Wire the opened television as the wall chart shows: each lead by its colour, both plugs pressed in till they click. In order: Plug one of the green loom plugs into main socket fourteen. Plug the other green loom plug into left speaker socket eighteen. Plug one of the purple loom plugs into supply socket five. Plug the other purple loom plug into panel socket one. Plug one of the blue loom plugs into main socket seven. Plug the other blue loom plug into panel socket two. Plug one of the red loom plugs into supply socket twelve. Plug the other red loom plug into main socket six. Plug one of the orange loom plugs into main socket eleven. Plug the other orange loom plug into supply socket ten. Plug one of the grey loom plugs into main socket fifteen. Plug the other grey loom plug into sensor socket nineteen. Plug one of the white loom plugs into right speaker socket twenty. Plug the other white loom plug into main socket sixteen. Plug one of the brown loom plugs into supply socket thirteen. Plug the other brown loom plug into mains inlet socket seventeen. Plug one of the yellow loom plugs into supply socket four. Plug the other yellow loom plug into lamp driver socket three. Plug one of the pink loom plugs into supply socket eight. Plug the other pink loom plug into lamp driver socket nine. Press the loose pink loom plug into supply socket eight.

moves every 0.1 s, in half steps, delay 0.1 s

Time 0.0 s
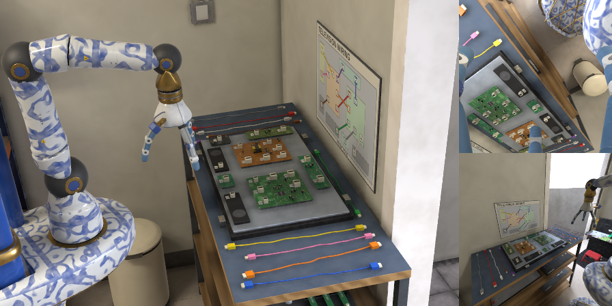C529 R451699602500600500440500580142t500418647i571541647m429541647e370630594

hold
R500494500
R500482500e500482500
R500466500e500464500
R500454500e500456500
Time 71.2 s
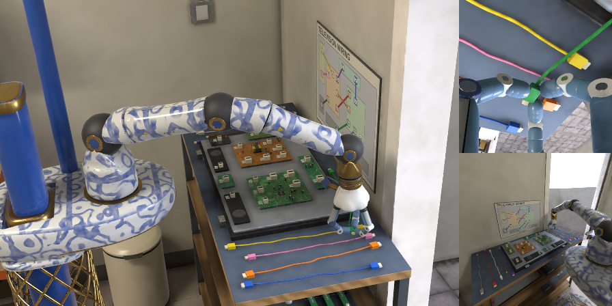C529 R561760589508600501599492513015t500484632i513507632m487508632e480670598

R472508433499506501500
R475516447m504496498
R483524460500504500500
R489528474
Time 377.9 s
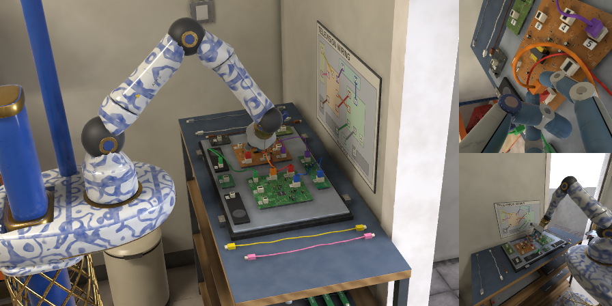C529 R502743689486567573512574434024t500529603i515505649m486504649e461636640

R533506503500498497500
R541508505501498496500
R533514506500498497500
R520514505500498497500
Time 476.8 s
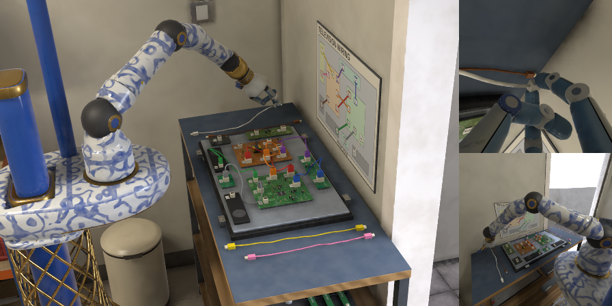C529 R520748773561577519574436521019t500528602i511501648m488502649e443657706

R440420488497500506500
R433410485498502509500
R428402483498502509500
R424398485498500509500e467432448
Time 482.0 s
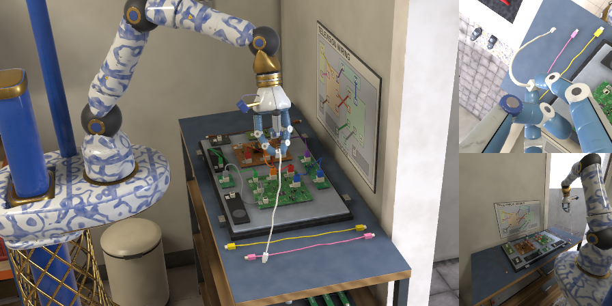C529 R514690583508594467481534592018t500528602i511501648m488502649e436618637

R490518523497500500500
R483528536496500499500
R475536553493500499500
R469542572489500498500
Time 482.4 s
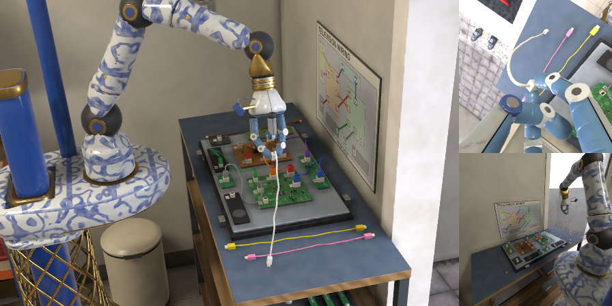C529 R511695590508593465482536591019t500528602i511501648m488502649e433616640

R466544588483500498500
R463548599480500498500
R465552603476500497500
R465560606474500495500
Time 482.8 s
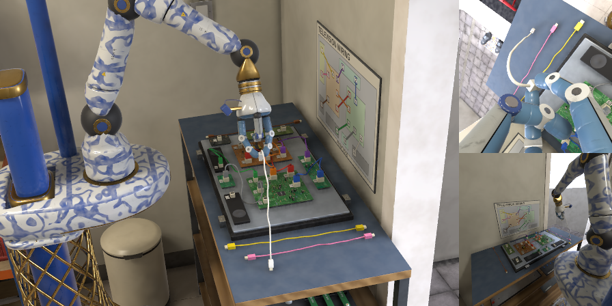C529 R503705609511587452482549585019t500528602i511501648m488502649e425613647

R466568602473500494500
R469576593474502495500
R474580582477502495500e543536580
R476582570481502497500
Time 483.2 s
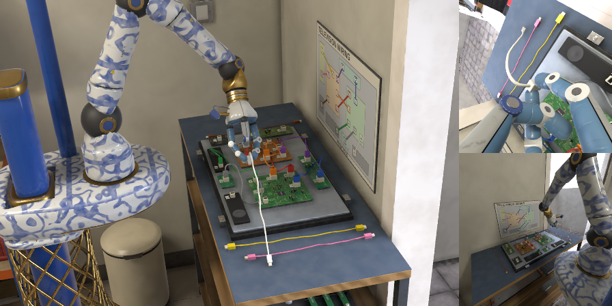C529 R495721630514575435485566574018t500528602i511501648m488502649e428615659

R480580558486500498500
R485574543490500499500
R489558530
R492542520500500500500
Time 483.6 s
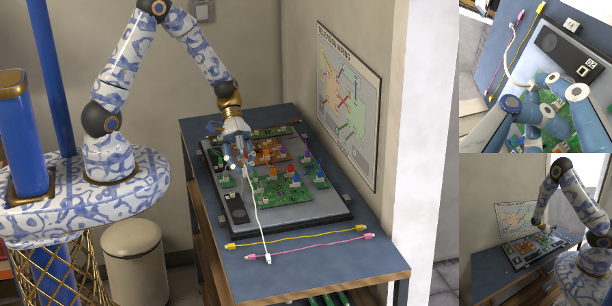C529 R491739642515567428486574566019t500528602i511501648m488502649e439628678

R496528510
R499516504
R500506503
hold
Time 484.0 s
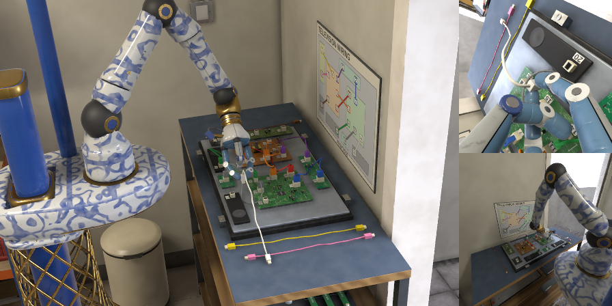C529 R490743644515568428486574566018t500528602i511501648m488502649e441630681

hold
hold
R490502499
R480506498
R466508499
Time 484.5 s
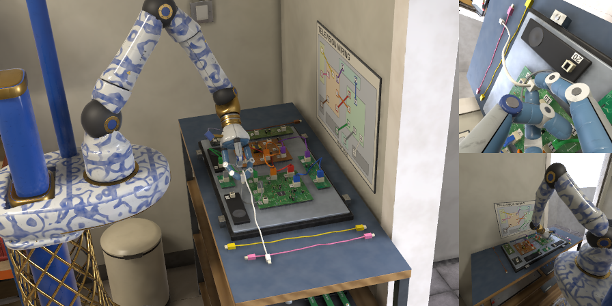C529 R489744644515568428486573566019t500528602i511501648m488502649e440630681

R457512499503500500500
R464516497
R478516494
R493514496
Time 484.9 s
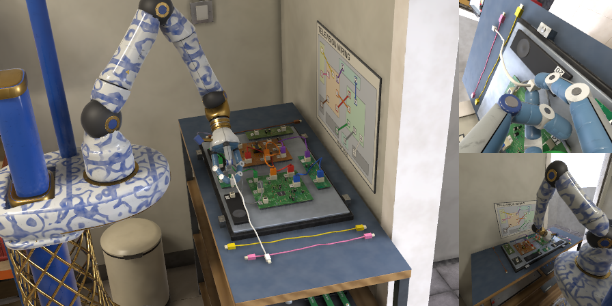C529 R481747643515568429486573567018t500528602i511501648m488502649e438630683

R501508499
R503504500
R501502499
hold
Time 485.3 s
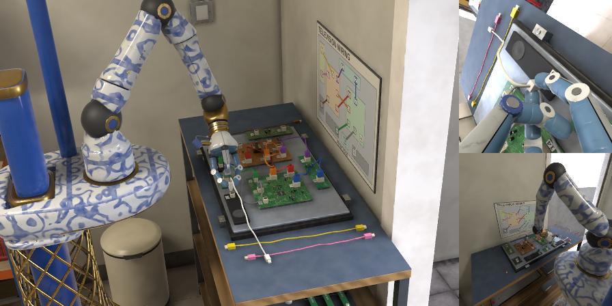C529 R481748643515569429486573567018t500528602i511501648m488502649e439631683

hold
R500502500
R503506500
R504506498
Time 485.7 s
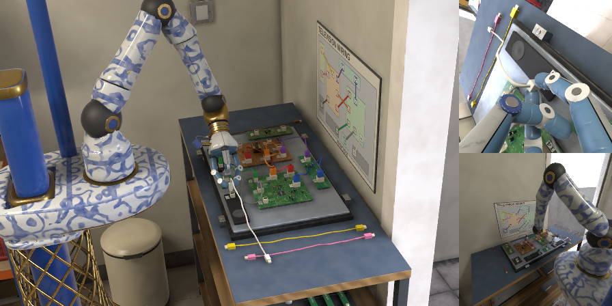C529 R481749643515569429486573567019t500528602i511501648m488502649e439631683

R503504497
R503504497
R504504498
R501506499
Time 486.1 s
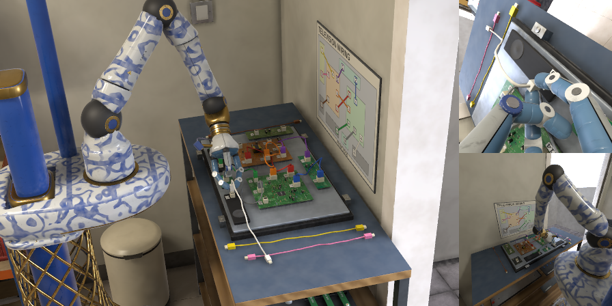C529 R482750642515569429486573567018t500528602i511501648m488502649e441632684

R499506499
R499506499
hold
hold
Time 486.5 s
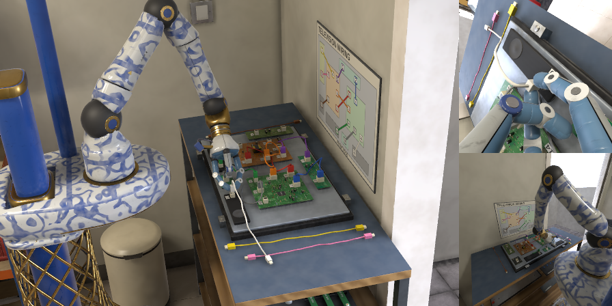C529 R482751642515569429486573567018t500528602i511499648m488500648e441633684

R501502499
hold
hold
R500502497507500501500
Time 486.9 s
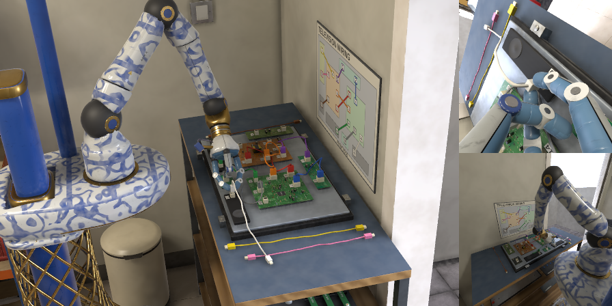C529 R482751642515569429486573567018t500528602i511499648m488500648e441633684

R501502496516502504500
R500502494526502505500
R501502493534500507500
R502502491540500510500
